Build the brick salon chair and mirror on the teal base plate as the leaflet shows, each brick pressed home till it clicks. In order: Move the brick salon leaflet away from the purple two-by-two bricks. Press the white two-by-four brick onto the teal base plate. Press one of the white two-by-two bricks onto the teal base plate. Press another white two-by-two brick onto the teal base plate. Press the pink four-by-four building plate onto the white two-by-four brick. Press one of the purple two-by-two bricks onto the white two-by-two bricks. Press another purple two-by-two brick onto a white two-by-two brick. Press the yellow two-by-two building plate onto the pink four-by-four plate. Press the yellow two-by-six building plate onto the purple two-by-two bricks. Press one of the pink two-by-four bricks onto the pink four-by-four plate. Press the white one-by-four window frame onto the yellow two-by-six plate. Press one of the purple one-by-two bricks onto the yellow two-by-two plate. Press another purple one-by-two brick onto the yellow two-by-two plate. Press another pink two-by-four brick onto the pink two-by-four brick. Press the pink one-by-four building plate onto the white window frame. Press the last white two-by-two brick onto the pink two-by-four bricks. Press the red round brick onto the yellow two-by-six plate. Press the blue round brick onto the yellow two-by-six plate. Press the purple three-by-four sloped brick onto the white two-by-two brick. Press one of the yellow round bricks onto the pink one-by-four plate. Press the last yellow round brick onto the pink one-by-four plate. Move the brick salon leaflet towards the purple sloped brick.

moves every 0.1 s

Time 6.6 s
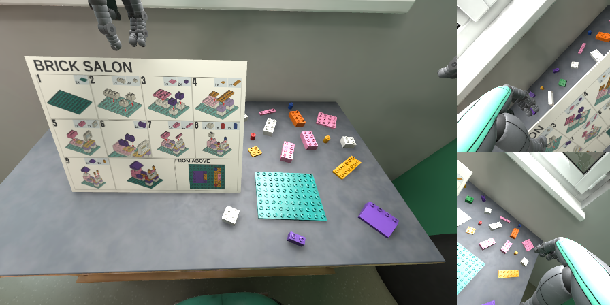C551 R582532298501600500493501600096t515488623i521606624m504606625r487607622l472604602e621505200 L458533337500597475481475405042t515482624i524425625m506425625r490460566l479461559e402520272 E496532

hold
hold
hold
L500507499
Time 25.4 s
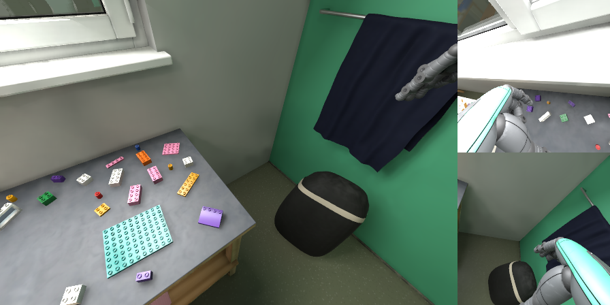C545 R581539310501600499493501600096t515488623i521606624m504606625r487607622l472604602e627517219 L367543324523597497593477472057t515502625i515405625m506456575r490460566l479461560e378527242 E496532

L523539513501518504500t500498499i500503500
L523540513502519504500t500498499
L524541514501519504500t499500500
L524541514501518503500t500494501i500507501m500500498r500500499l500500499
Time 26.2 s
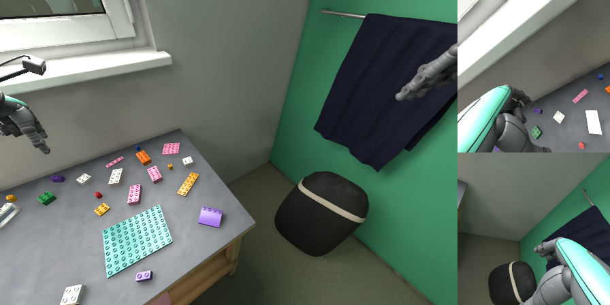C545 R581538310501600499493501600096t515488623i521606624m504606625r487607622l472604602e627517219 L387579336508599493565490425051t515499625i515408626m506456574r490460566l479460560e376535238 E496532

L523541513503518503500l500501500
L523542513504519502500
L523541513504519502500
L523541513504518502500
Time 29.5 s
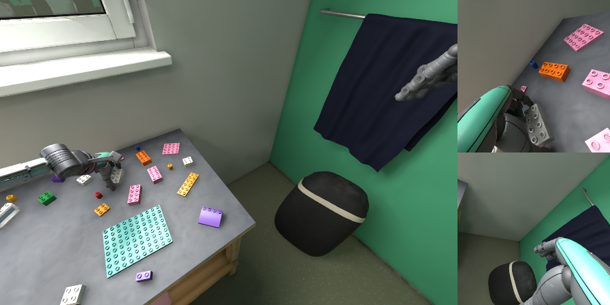C545 R581539310501600499493501600096t515488623i521606624m504606625r487607622l472604602e627517219 L404627347500600500521500402052t515498625i515407626m506456574r490460567l478461560e380548249 E496532

L500496500t501495500i501505500m500500499r500500498l501499499
Lt500501500i500501500m500501500r500500499l501500500
Lt500496500i500504500m500500499
Lt500499500i500502500m500500501
Lt500492500i500508500
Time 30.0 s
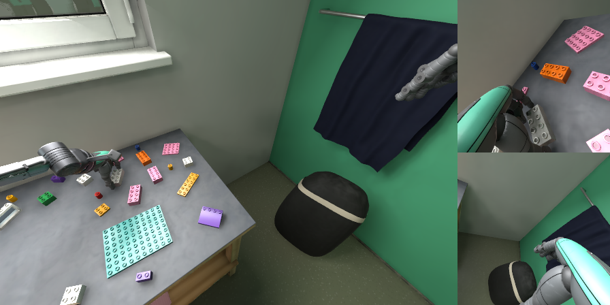C545 R581539310501600499493501600096t515488623i521606624m504606625r487607622l472604602e627517219 L404627347500600500521500402047t515495625i515411626m506456574r490460566l479461560e380547249 E496532

Lt500490500i500510500
Lt500496500i500505500m500500499l500500499
Lt501489499i501512499m500500497r500500498l500500498
Lt501480498i502520498r500500497l500500497
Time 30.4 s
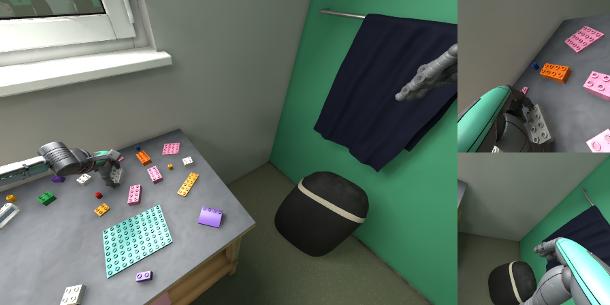C545 R581539310501600499493501600096t515488623i521606624m504606625r487607622l472604602e627518219 L404627347500600500521500402040t515491625i515416626m506456574r490460565l479461559e380547249 E496532

Lt501478497i502521497m500500497r500500497l501500497
Lt501476496i502524496m500500497r500500497
Lm500500497r500500497l501499498
Lm500500497r500500497l500499498
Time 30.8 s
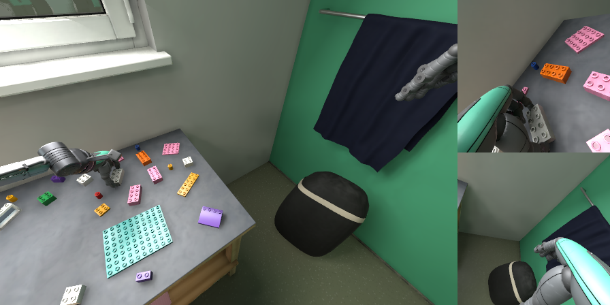C545 R581539310501600499493501600096t515488623i521606624m504606625r487607622l472604602e627517219 L404627347500600500521500402038t515490624i515417625m506456570r490460561l479461556e380547249 E496532

Lm500500497r500500497l500500498
L500498500t502476497m500500497r500499497l500500498
L501488499500501500500
L502477496500504500500m500500497r500499498l500499498
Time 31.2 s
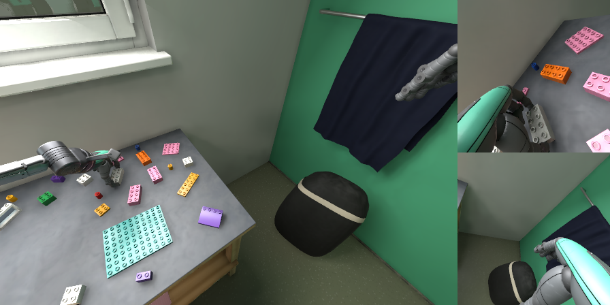C545 R581539310501600499493501600096t515488623i521606624m504606625r487607622l472604602e627517219 L404626347500600500521500402038t515490624i515417625m506456566r490460558l479460553e380547248 E496532

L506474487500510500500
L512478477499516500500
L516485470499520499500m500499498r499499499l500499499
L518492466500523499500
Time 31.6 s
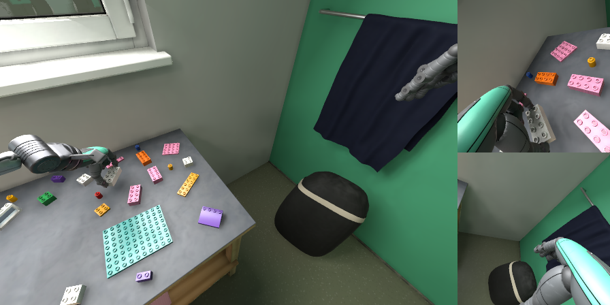C545 R581539310500600499493501600096t515488623i521606624m504606625r487607622l472604602e627518219 L409616338500600500499500400038t515490624i515417625m506456563r490459557l478459551e376543239 E496532

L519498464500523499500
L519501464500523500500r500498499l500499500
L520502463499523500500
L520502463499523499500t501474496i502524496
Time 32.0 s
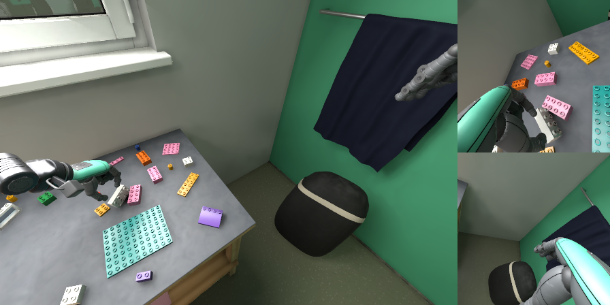C545 R581539310500600499493501600096t515488623i521606624m504606625r487607622l472604602e627518219 L417615323499600500466500406011t516472622i517437623m506455562r490457556l478458551e374541228 E496532

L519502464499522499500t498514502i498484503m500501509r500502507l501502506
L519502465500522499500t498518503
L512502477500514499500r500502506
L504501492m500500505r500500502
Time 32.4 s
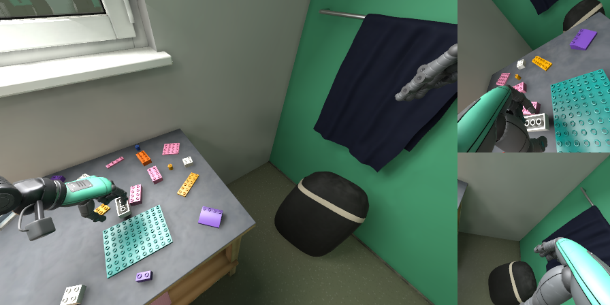C545 R581539310500600499493501600096t515488623i521606624m504606625r487607622l472604602e627518219 L424616310500600501441501420029t515483624i515422625m506456571r490459562l479460557e374540220 E496532

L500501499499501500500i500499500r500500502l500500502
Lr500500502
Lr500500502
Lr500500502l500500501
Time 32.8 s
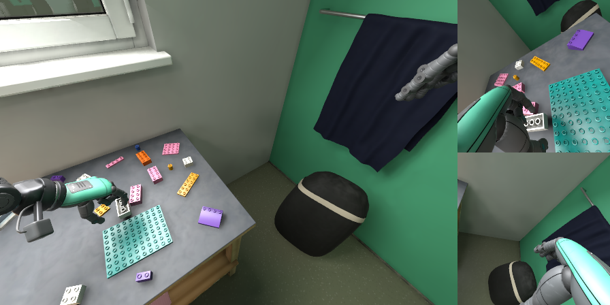C545 R581539310501600499493501600096t515488623i521606624m504606625r487607622l472604602e627517219 L424616309500600500440500420031t515485624i515421626m506456574r490459565l478460558e374540220 E496532

L500494501499497499500
L499487502498493497500t500501500i500499500r500501501
L498486504496486494500t500507500i500494500l501501501
L497490507495479490500t500512500i500488500
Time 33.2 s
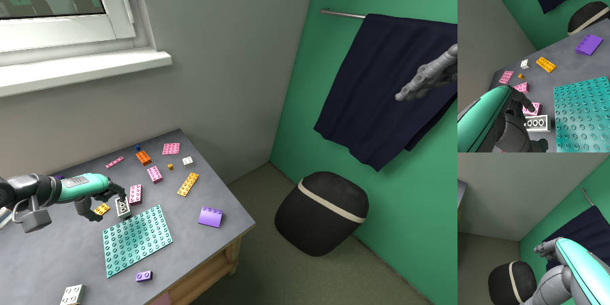C545 R581539310501600499493501600096t515488623i521606624m504606625r487607622l472604602e627517219 L424612310505600497449500414034t514487624i515419626m506456574r490460566l478460559e374539219 E496532

L496494508495474487500t500512500i500488500
L495497508495472486500
L495500507497471486500
L496501507499471485500
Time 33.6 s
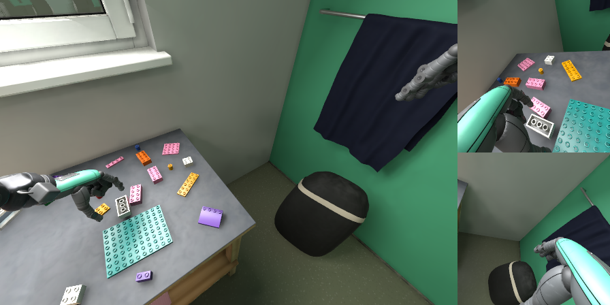C545 R581539310501600499493501600096t515488623i521606624m504606625r487607622l472604602e627517219 L423611314526596497488500401051t515498624i515408626m506456574r490460566l479461560e374539217 E496532

L496502506500471485500
L496503505501471485500
L497506504503472485500
L498507504505473486500
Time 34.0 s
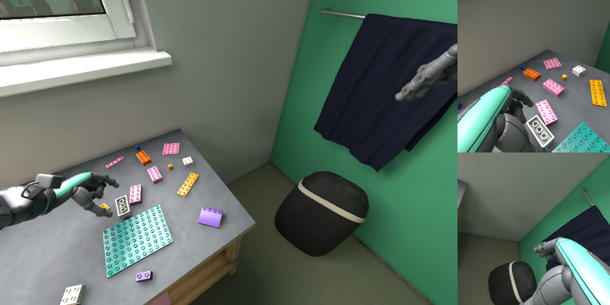C545 R581539310501600499493501600096t515488623i521606624m504606625r487607622l472604602e627517219 L422612317545588514530500405052t515499624i515408626m506456574r490460566l479461560e374538215 E496532

L499510504504478489500
L499514503503484493500
L499511502502491496500
L499504501
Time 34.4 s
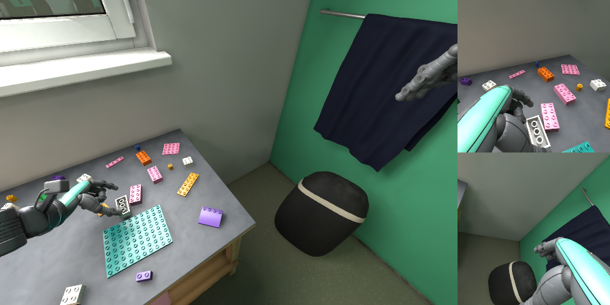C545 R581539310501600499493501600096t515488623i521606624m504606625r487607622l472604602e627517219 L422617318550581530552500415052t515499624i515408626m506456574r490460566l479461560e374540216 E496532

hold
hold
L500511498
L500521497
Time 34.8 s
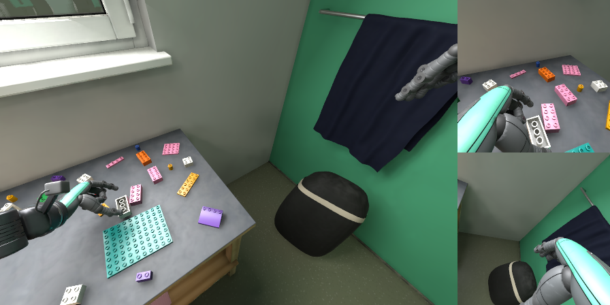C545 R581539310500600499493501600096t515488623i521606624m504606625r487607622l472604602e627518219 L422619318550581531552500415052t515499624i515408626m506456574r490460566l479461560e374540217 E496532

L500523497
L499520499
L500511500
L500504499
